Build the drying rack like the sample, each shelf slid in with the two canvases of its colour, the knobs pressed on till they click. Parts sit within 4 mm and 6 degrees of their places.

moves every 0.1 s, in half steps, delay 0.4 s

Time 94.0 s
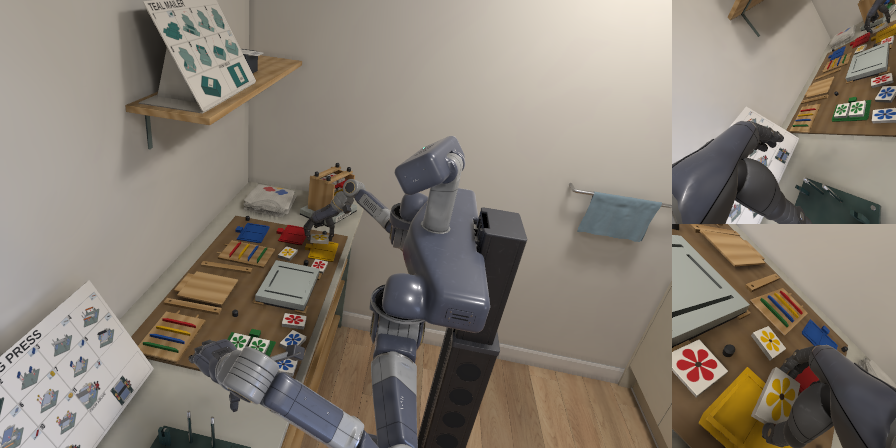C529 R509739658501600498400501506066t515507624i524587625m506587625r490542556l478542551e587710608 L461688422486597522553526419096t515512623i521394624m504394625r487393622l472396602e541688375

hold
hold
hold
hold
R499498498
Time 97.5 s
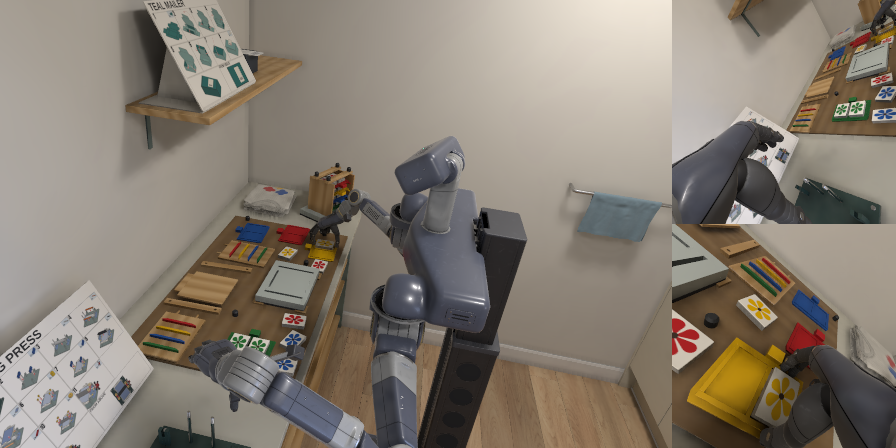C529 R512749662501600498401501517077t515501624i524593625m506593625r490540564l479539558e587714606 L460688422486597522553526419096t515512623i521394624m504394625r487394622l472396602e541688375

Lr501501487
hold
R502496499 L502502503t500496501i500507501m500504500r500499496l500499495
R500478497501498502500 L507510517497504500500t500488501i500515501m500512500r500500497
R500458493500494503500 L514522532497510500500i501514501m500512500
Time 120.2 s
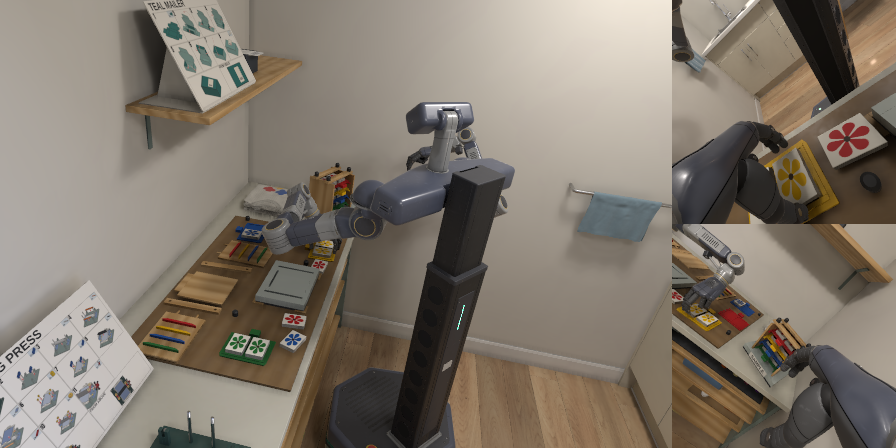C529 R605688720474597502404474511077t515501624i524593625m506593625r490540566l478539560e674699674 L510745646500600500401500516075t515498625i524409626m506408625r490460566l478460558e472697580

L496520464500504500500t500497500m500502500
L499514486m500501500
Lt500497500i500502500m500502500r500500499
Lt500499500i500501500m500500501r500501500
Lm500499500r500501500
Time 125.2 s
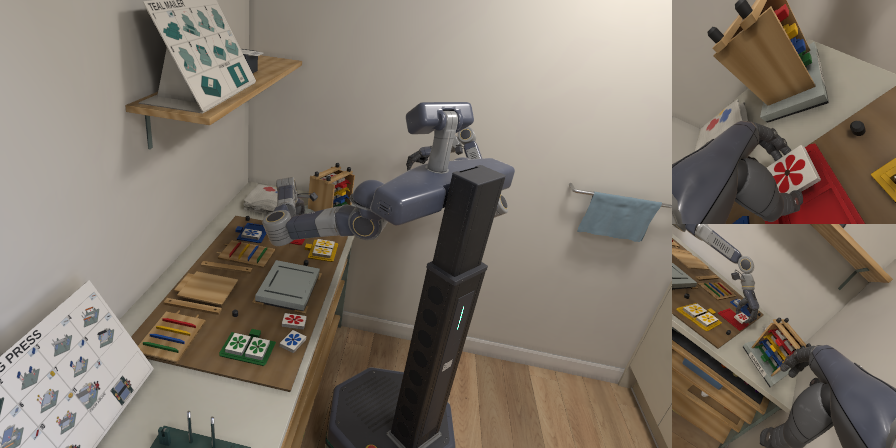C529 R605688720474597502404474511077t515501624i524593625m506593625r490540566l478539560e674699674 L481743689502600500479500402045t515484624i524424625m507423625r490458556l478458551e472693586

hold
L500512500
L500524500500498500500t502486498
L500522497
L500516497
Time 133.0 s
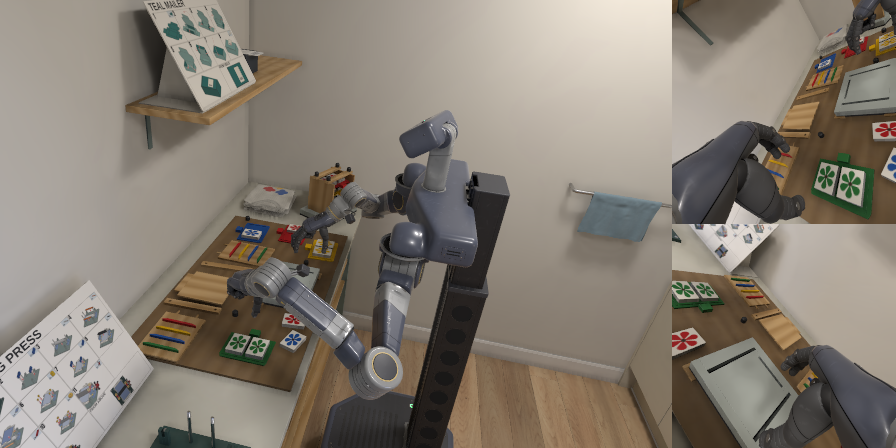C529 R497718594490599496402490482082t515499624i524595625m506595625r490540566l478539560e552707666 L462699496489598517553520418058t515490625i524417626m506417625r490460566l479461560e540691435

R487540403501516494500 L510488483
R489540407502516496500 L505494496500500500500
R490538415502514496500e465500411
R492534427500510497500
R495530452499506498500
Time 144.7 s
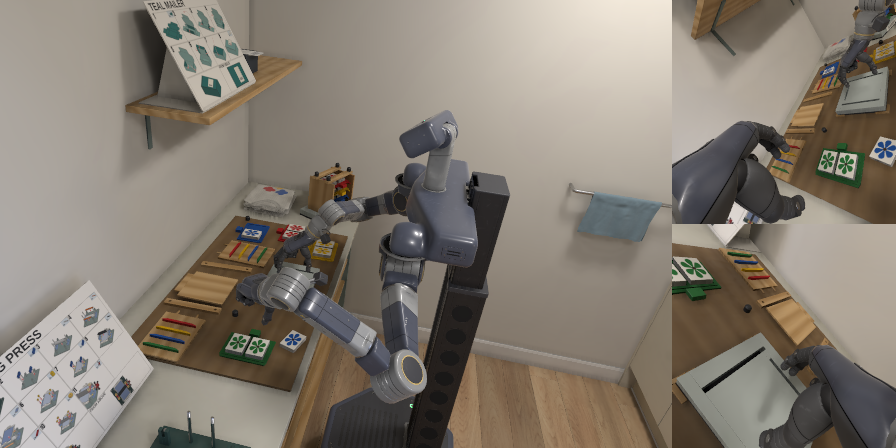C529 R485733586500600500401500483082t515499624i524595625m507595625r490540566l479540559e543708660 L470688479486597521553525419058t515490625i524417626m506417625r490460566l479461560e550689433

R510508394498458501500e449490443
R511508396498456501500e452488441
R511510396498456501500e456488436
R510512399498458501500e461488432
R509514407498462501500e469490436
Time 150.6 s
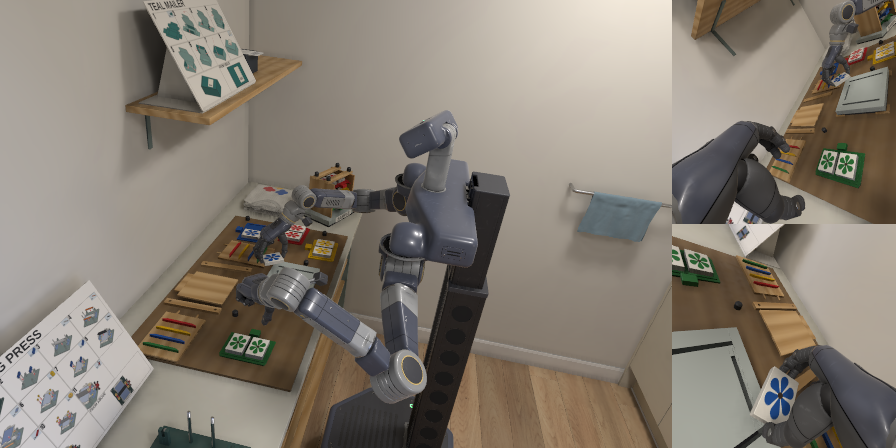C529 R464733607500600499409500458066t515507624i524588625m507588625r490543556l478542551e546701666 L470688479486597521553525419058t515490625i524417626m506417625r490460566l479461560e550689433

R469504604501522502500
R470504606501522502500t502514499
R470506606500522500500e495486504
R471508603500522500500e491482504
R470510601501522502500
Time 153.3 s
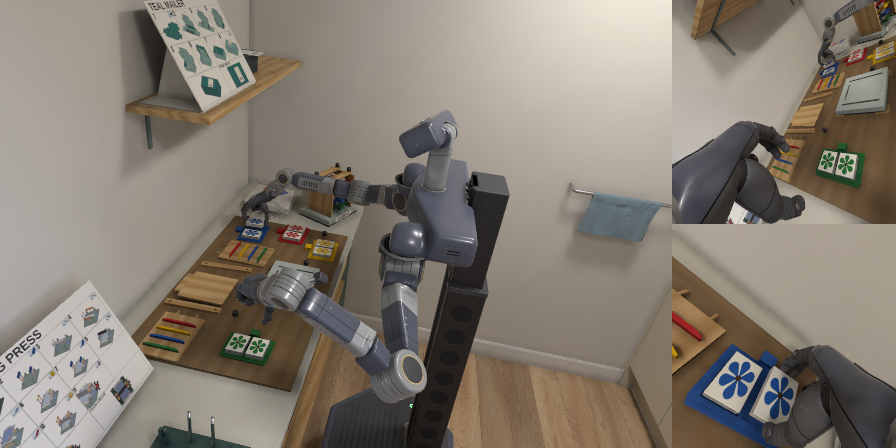C529 R440744686500600499401500515066t516507624i524588625m507588625r490543556l478542551e542694668 L470688479486597521553525419058t515490625i524417626m506417625r490460566l479461560e550689433

R503504500t500511500i500495500m499495500
Rt500504500i500498500m500498500
Rt501499500i500501500m500501500
Rt501498500i500502500m500502500
Rt500497500i500504500m500503500
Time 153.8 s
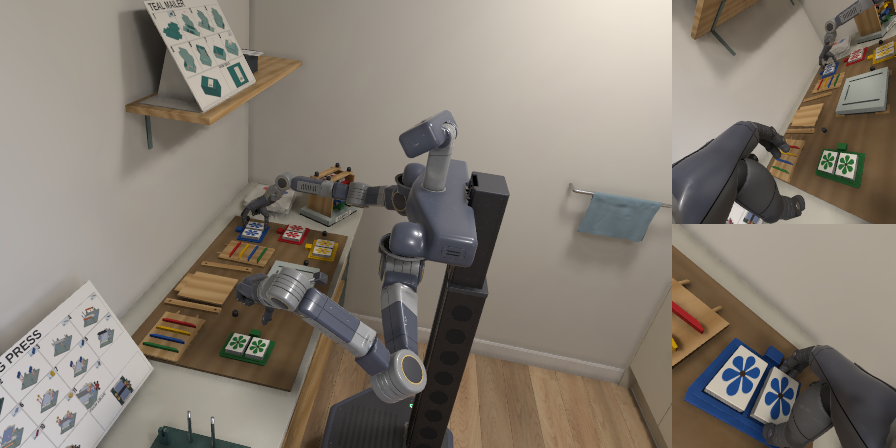C529 R439749686500600499401500515066t514507624i524587625m507588625r490543556l478542551e541696666 L470688479486597521553525419058t515490625i524417626m506417625r490460566l479461560e550689433

Rt500496500i500504500m500504500
Rt500495500r500498504l500498504
Rt500497500r500499503l500499503
Rr500498506l501498505
Rr500499504l500500503
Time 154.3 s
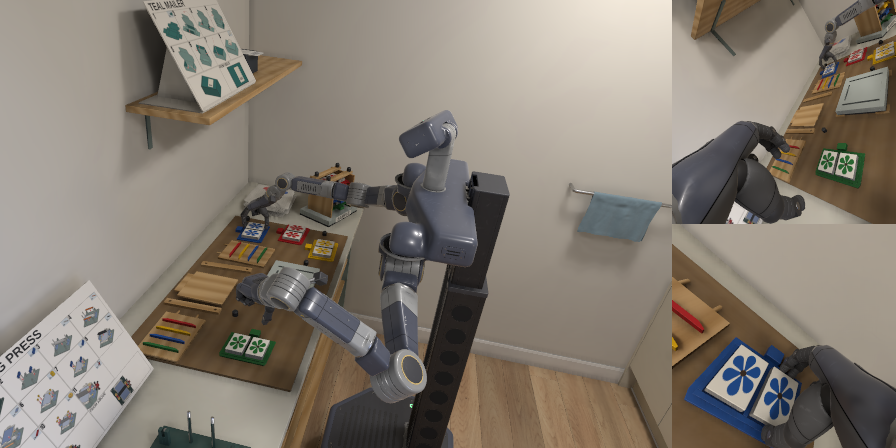C529 R439749686500600499401500515073t515503624i524592625m507591625r490543556l478542551e541696666 L470688479486597521553525419058t515490625i524417626m506417625r490460566l479461560e550689433

Rr500500504l500500503
Rr500500502l500500502
Rr500500502
R503496500i499500500r500500502l500500501
R503486500r500500502l500500501
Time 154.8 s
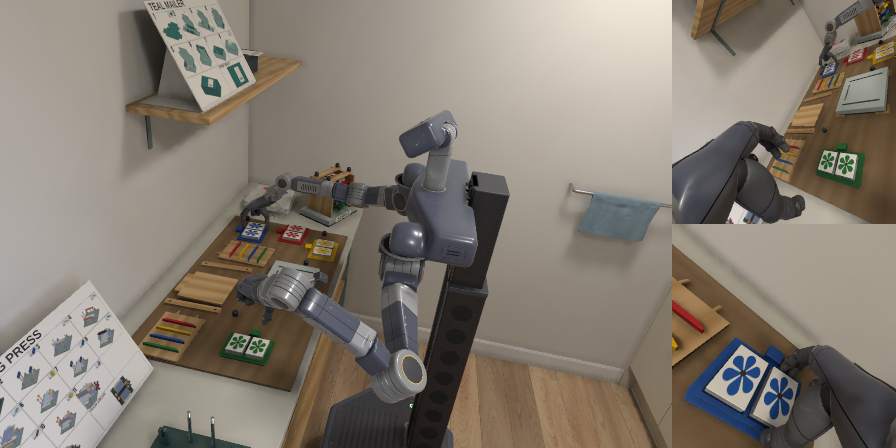C529 R439749686500600499401500515078t514500624i524593625m507593625r490541562l478540556e541696666 L470688479486597521553525419058t515490625i524417626m506417625r490460566l479461560e550689433

R503474500r500499501
R502470499r500499501
R502472499l501499501
R502484499
R502494499
R502498499
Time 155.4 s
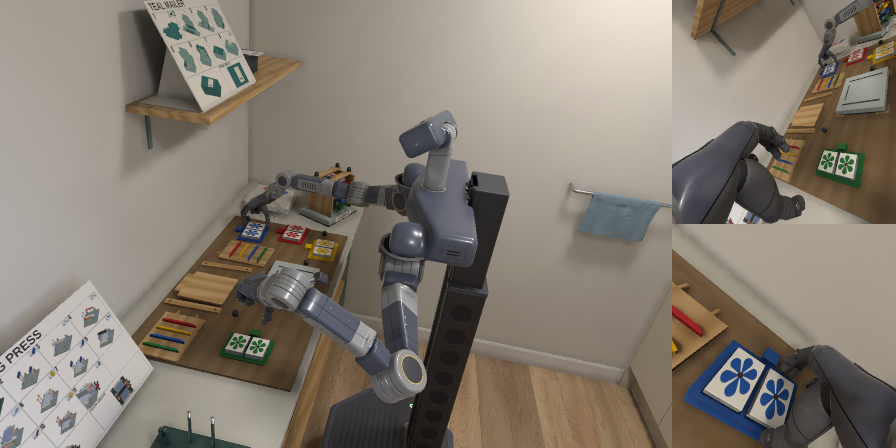C529 R439745686500600499401500515078t514500624i523593625m507593625r490540566l478540559e541694667 L470688479486597521553525419058t515490625i524417626m506417625r490460566l479461560e550689433

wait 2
Lt500502500i499497500m500499500r500500501
Lt500509501i499489501m500493501r500502512l500501504
Lt500517500i498483500m499485501r499493537l500499526
Lt500519498i498485499m498480500r496459553l497476546
Li498489498m498484499r498432539l493440538
Ll493441515
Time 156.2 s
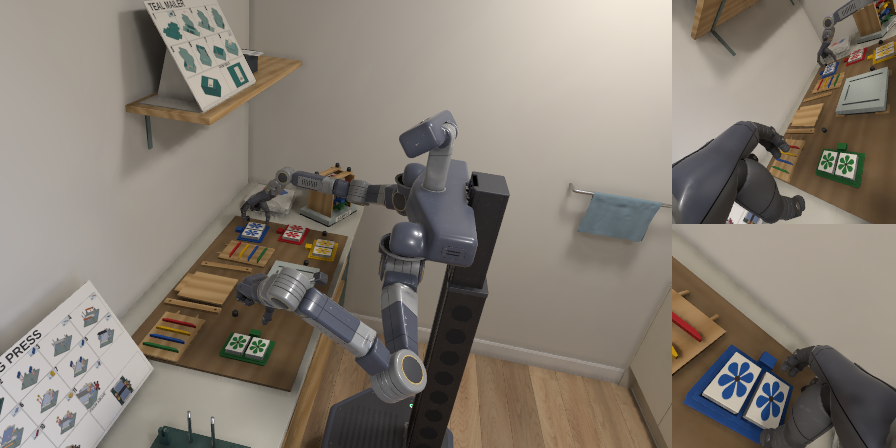C529 R439743686500600499401500515078t514500624i523593625m507593625r490540566l479539560e541694668 L470688479486597521553525419060t515491625i524415626m506416625r490460567l479461560e550689433

Lr500476500l497465496
Lt500501500r500492498l499486494
Ll500493497
Rt500499500i499502500m499494499 Ll499493496
Rt501495500i497506500m498474491
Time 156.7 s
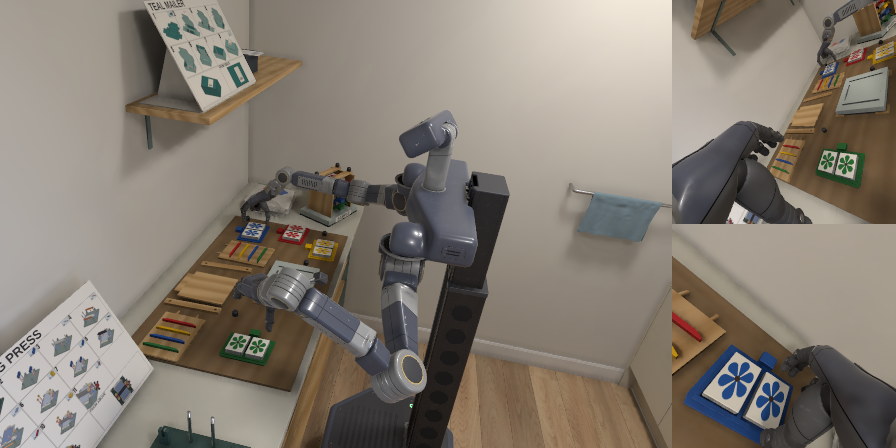C529 R439743686500600499401500515078t514500624i523593625m507593625r490540566l479539560e541694668 L470688479486597521553525419096t515511623i521394624m504394626r488397622l473404607e550689433

Rt501491500i494510500m499460474
Rt500490499i493510498m500461460 Ll500500501
Rt500493499i497506499m500478463
Ri498503499m501492477 Ll500500501
Ri498501500m501498493
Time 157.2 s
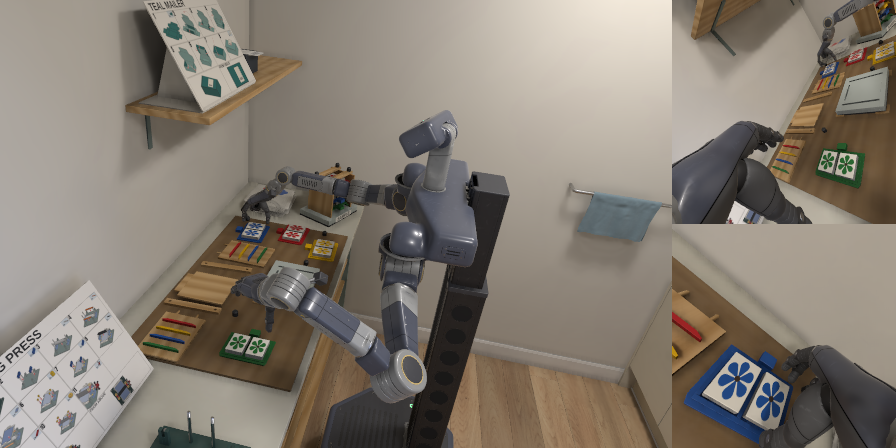C529 R439743686500600499401500515073t515495624i520600625m506565614r490540566l479539560e541694668 L470688479486597521553525419096t515512623i521394624m504394625r487393621l472396602e550689433

Rm500500496
hold
R500498497t500508501i500497501 L502500503t500496501i500504501m500504500r500505500l500502502
R499490481500498500500t500516501i500489501 L493508517502502503500t500489501i500512501m500512500r500513500l500508505
R495484462500494500500t500515501i500488501 L483518535506506505500t500487501i500514501r500513500
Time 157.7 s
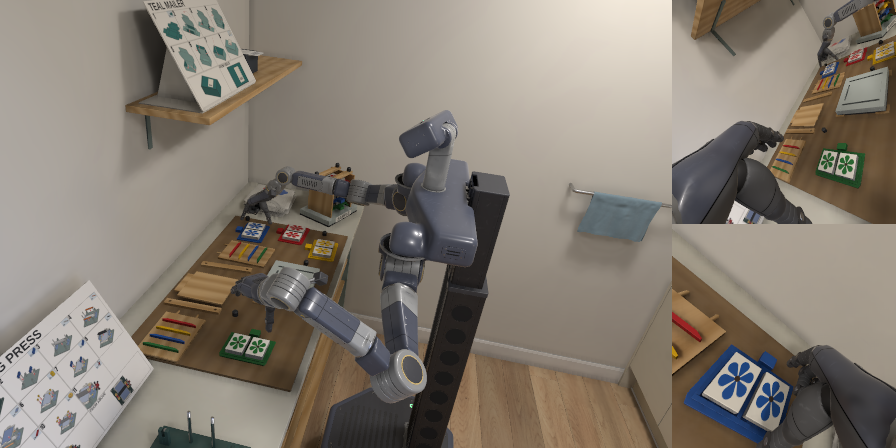C529 R439743686500600499401500515072t515488623i515606624m506543577r490540566l479539560e541694668 L470688479486597521553525419096t515512623i521394624m504394625r487393621l472396602e550689433

R490484438500490500500t500512500i500489500e494496499 L471530556507510507500t500487500i500511500m500511500r500513500l501506503
R484486417500488500500t500513500i500489500e489496495 L463540571509512509500t500488500i500511500m500512500r500513500l501508503
R483488406500486500500t500514500i500489500e486500491 L458542582511512512500t500488500i500511500m500512500r500513500l501509503
R483492401500484500500t500513500i500489500e479502485 L458544585511512512500t500487500i500511500m500512500r500512500l500510502
R483494399500484500500t500510500i500489500e474502482 L458544585511514512500t500489500i500512500m500512500r500512500l500513500
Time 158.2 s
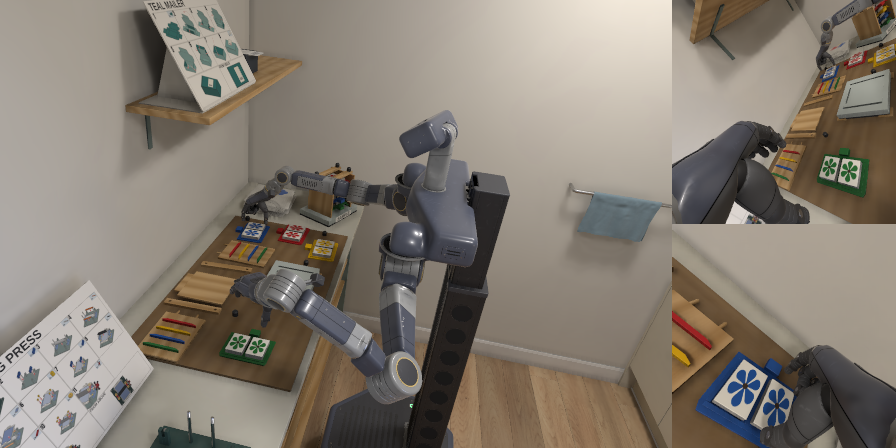C529 R438741681500600499401500512050t515503624i515592626m506544574r490540566l479539560e541694667 L467691484484596525550529419079t515500624i521408626m504405625r487407621l472403606e548691434

R483492399500486500500t500508500i500488500e470500480 L458544585511514512500t500490500i500505500m500512500r500505500l500511500
R482494400500486500500t500508500i500487500e468498476 L457546583511514512500t500498500i500506500m500506500r500504500l500509500
R482494400500484500500t500501499i500496499e466496473 L457546583512514513500t500498500m500504500r500502500
R482494400500484500500t501507498i501492498m500500498r500501498l500500498e463496470 L458544585512512513500l500503500
R483496401500486500500t500499500i500498500m501500500r500501500l501500500e461496467 L458544585511512512500t500494499i500504499m500503499
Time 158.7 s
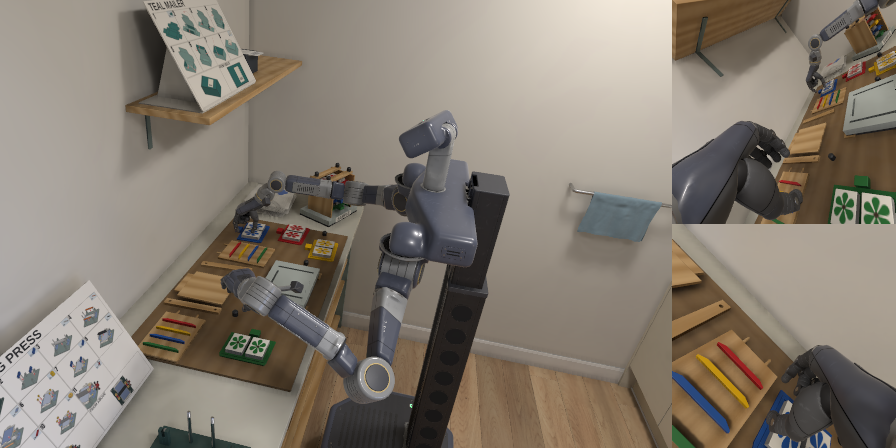C529 R433738654500600500400500498023t515522625i515575626m506544574r490540566l479539560e537694665 L455703507479591536536541416042t515482624i521426626m504424626r487427621l473421609e537702441

R483494401500486500500t500504500i500494500m500500499r500500499l500500499e459496461 L457544583511514512500t500498500i500501500m500501500
R482494400498486501500t500507499i501492498m500500497r500500497l500501498e459494458 L457544583511514512500m500499500
R482494400498484501500t500501500i499500500m500500501r500500501l500500501e460492455 L457544583511514512500
R484496403500484500500t500501500i499500500r500500501l500500501e456490450 L458546582511512512500i500499500
R485496412500488500500t500503499i500497499m500500499r500500499l501500500e463490453 L466548572510510510500
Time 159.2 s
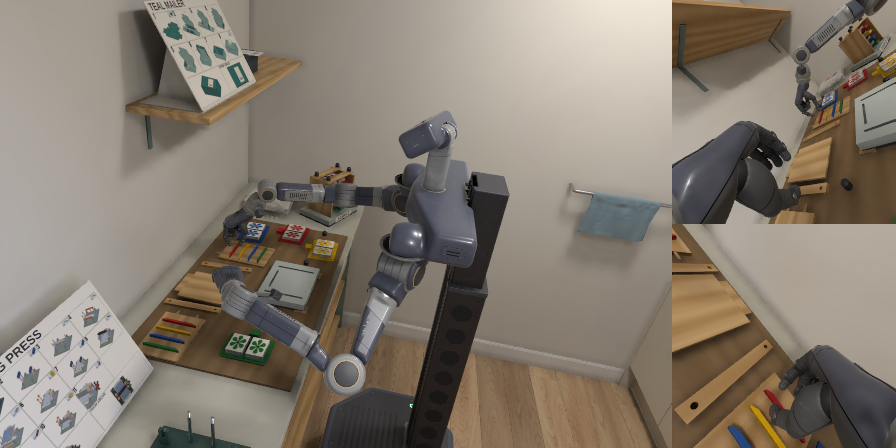C529 R428737627501600500401501484012t515528624i516565625m506544573r490541566l479539559e528693658 L442716531476584548520553418030t515476624i521431625m504431625r487429621l473427609e524711453

R489500427501490502500t500498501i500503501m500500501r500500501l500500501 L474548556507508510500
R494510450501492502500 L485540531505504506500
R498518474i499505501 L497534512
R501514492 L501518502
L503504500
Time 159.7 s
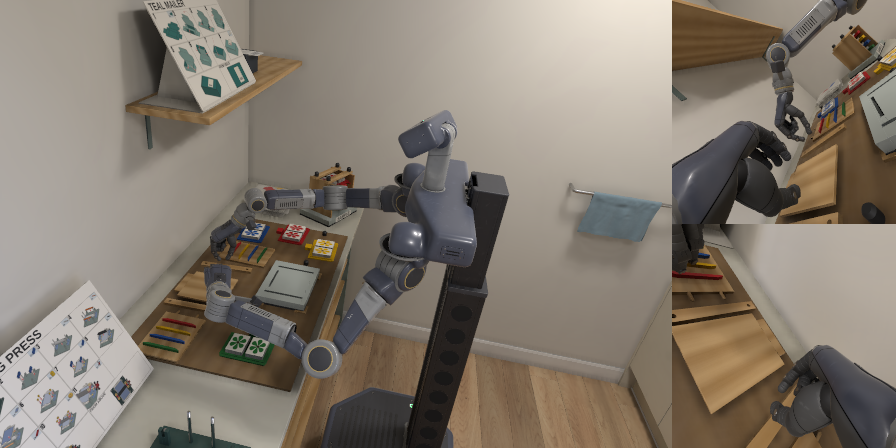C529 R422736601501600500404501471004t516533623i516559624m506544572r490540564l479539558e517690646 L431729553474576559505562422032t515477624i521430626m504429625r487429621l473427609e512716469

hold
hold
hold
R503514500
R503528500498498501500
R503530500
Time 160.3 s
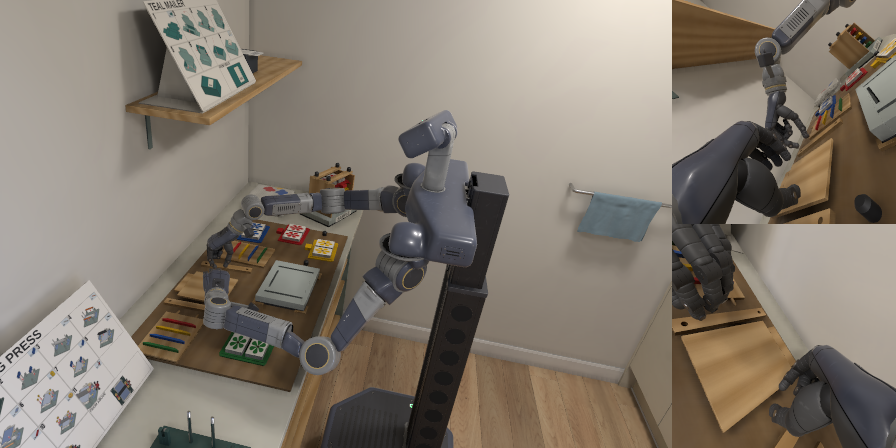C529 R421739596500600501405500469010t515529624i515564625m506544575r490540566l479539560e515691641 L429735556474575560503563423033t515477624i521430626m504429625r487429621l473427609e511718475

R503524500
R503516500
R503512500
R503508500
R502508499
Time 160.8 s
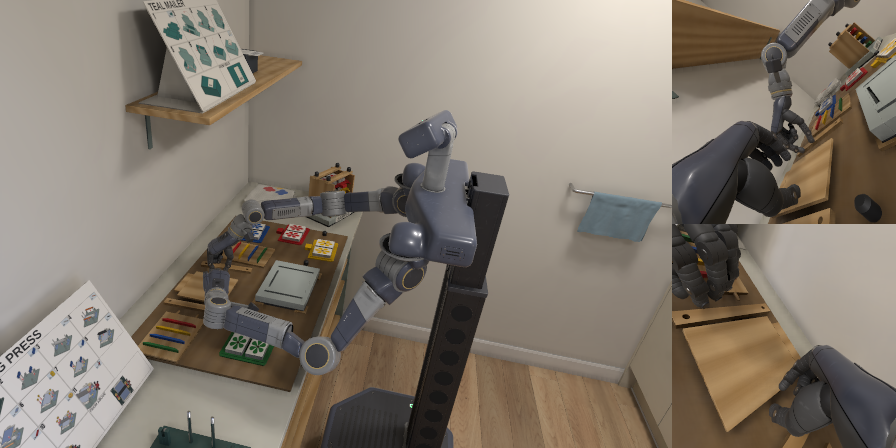C529 R421746596500600500405500468010t515529624i515564625m506544575r490540566l479539560e516695640 L429735556474575560503563423033t515477624i521430626m504429625r487429621l473427609e511718475

R503510500
R504512499i500501501
R504510499
R503508498i500502501
hold
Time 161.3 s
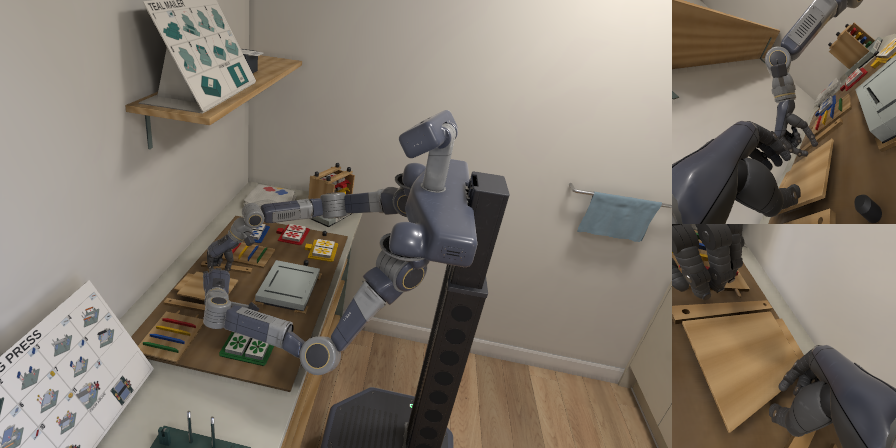C529 R421747596499600500405499468010t515529624i515563625m506544575r490540566l479539560e516696640 L429735555474575560503563423033t515477624i521430626m504429625r487429621l473427609e511718475

hold
Ri500503501
hold
Ri500504501 L501500502
L501498509498502501500
L501496514500502503500
Ri499505500 L498502521
L496510525
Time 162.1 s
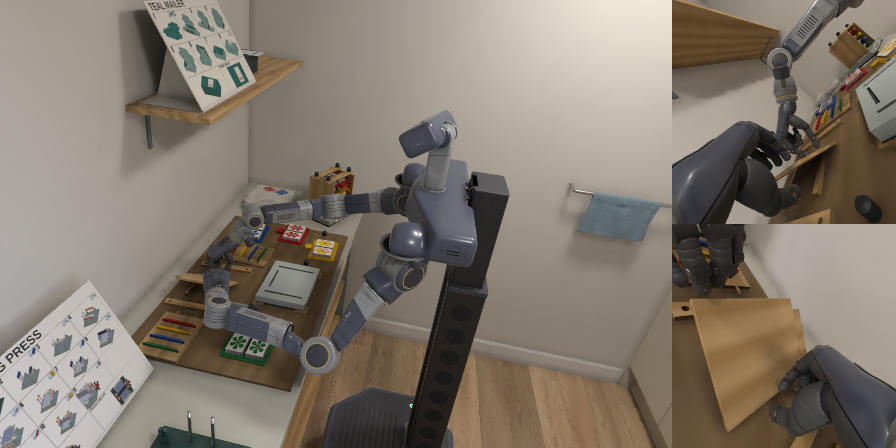C529 R421749596499600500405499468009t515529624i515563625m506543575r490540566l479539560e516696640 L429735556474575560503563423033t515477624i521430626m504429625r487429621l473427609e511718475

L494512526
R503504498i499505501 L493510525e485492513
L495508521
Ri499506502 L497506517
L498506511
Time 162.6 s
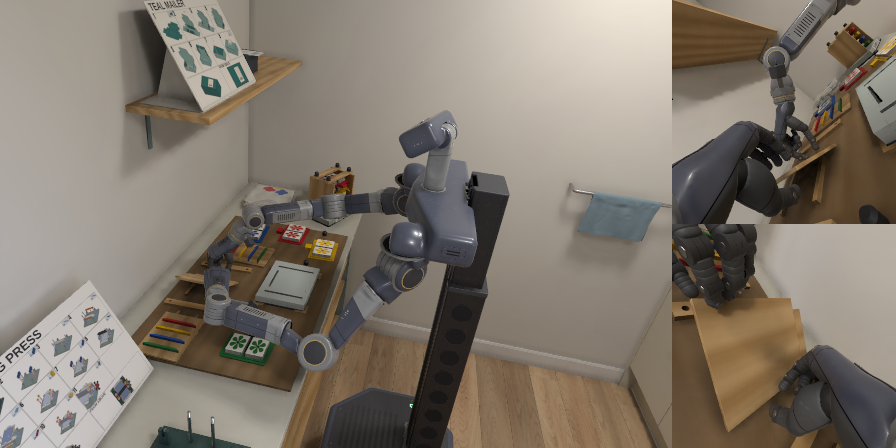C529 R421749596499600500405499468010t515529624i515563625m506544575r490540566l479539560e516696640 L428736560473575560502563422033t515477624i521430626m504429625r487429621l473427609e509718477

L500504507
hold
hold
Ri499507501 Lt500495500i500505500m500504500r500504500l500504500
Li500506500m500505500r500505500
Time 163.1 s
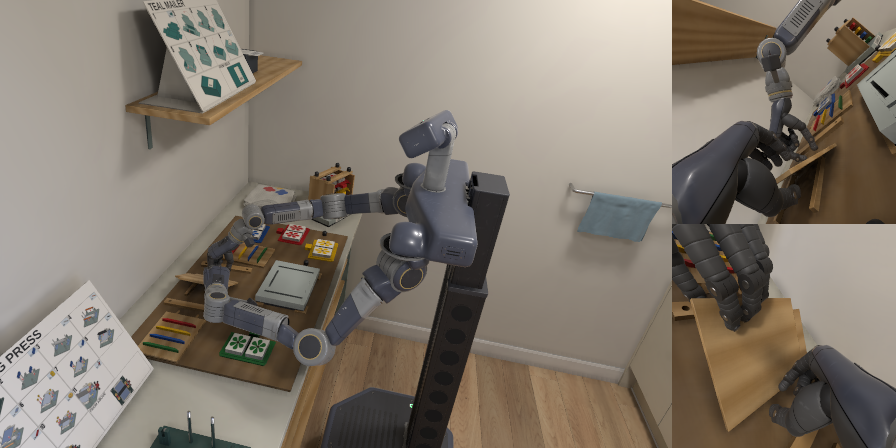C529 R421749596499600500405499468010t515529624i515563625m506543575r490540566l479539560e516696640 L427738565473575560502563422033t515477624i521430626m504429625r487429621l473427609e507717480

Lt500495500i500506500m500505500r500505500l500505500
Lt500495500i500506500m500505500r500505500l500505500
Lt500496500i500506500m500505500r500505500l500505500
Ri499508501 Lt500496500i500506500m500505500r500505500l500506500
Lt500495500i500506500m500505500r500505500l500506500
